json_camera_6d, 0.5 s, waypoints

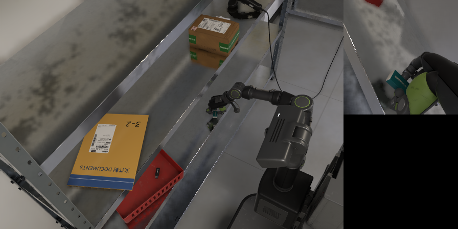R 232 -5 1680, 11 56 82, -98 -5 17, 10, tips 19 32 98, 21 66 98, 7 51 61, -12 47 56, -25 44 52. Camera 1363, -11 -62 -78
{"arm": {"position": [0.232, -0.005, 1.680], "rotation": [-0.136, 0.827, -0.546, -0.984, -0.049, 0.170], "gripper": 0.010, "thumb": [0.019, 0.032, 0.098], "index": [0.021, 0.066, 0.098], "middle": [0.007, 0.051, 0.061], "ring": [-0.012, 0.047, 0.056], "little": [-0.025, 0.044, 0.052]}}

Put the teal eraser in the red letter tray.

{"arm": {"position": [0.117, 0.049, 1.573], "rotation": [-0.193, 0.795, -0.576, -0.975, -0.089, 0.204], "gripper": 0.000, "thumb": [0.019, 0.034, 0.095], "index": [0.022, 0.060, 0.095], "middle": [0.007, 0.051, 0.061], "ring": [-0.012, 0.047, 0.056], "little": [-0.025, 0.044, 0.052]}}
